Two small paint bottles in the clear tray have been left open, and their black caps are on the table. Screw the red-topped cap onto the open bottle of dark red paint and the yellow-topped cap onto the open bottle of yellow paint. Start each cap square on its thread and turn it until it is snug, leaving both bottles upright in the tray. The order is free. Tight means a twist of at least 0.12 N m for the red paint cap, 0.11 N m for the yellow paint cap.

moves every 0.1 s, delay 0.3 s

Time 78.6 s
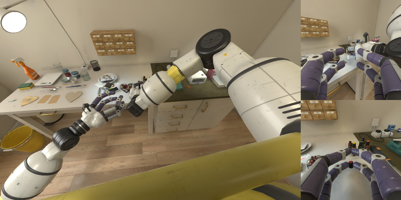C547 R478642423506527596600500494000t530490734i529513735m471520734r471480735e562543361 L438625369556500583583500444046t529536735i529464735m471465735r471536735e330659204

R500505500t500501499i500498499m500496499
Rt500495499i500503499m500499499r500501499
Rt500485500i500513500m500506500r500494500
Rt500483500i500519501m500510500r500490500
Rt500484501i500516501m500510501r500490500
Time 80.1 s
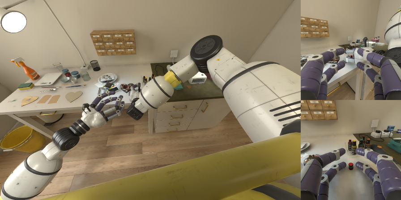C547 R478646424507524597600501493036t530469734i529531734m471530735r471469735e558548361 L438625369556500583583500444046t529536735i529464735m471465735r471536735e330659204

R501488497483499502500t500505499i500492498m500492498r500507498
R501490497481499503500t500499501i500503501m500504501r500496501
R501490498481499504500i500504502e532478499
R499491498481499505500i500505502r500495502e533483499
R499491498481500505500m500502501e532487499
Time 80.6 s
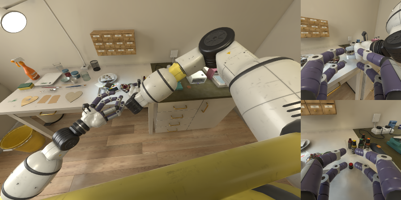C547 R478642422506539592600500493028t530472733i529526733m471525733r471475733e567540362 L438625369556500583583500444046t529536735i529464735m471465735r471536735e330659204

R500492498481500506500
R500492499482500506500
R501492500481501506500
R501493500481502507500
R500494501481502507500
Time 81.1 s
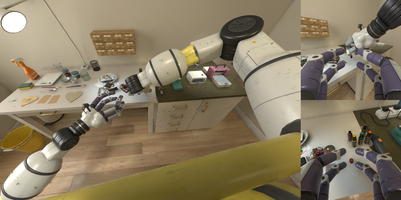C547 R478639420502568573600505492032t530471734i529529735m471529734r471470735e583532361 L438625369556500583583500444046t529536735i529464735m471465735r471536735e330659205

R500494501482502507500
R500494502482502506500
R499495501481502506500
R500496502481503506500
R501497503482504506500
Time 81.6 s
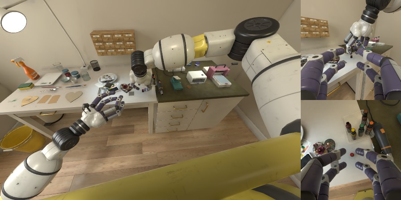C547 R478636418496589546598512485032t530471734i529529735m471529735r471470735e594533361 L438625369556500583583500444046t529536735i529464735m471465735r471536735e330659204

R501497504482505505500
R500498504482505505500
R500499504483505504500
R500500503485505504500
R500501502489505503500
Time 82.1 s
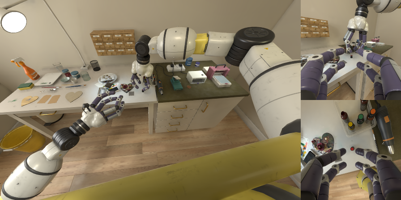C547 R477634418489598513596514475032t530471734i529529735m471529735r471470735e596540363 L438625369556500583583500444046t529536735i529464735m471465735r471536735e330659205

R499503501493505502500
R499503501
hold
hold
R501500500500500500500
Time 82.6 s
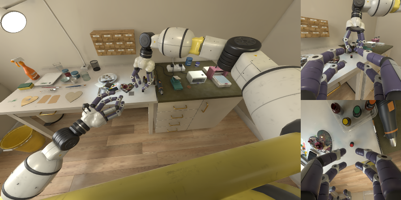C547 R477633418482598490592513463032t530471734i529529735m471529735r471470735e591548364 L438625369556500583583500444046t529536735i529464735m471465735r471536735e330659204

R501500500
R500502501499501500500
R497510502495504498500
R494521503491507495500
R494529504491507494500
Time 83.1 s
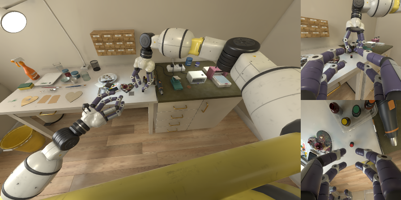C547 R477634418482598489592512462032t530471734i529529735m471529735r471470735e591548364 L438625369556500583583500444046t529536735i529464735m471465735r471536735e330659204

R496530502493506495500
R498524501
R499516501500501499500t500505500i500495500m500495500r500505500
R500508500
R500504500t500505500i500495500m500495500r500505500
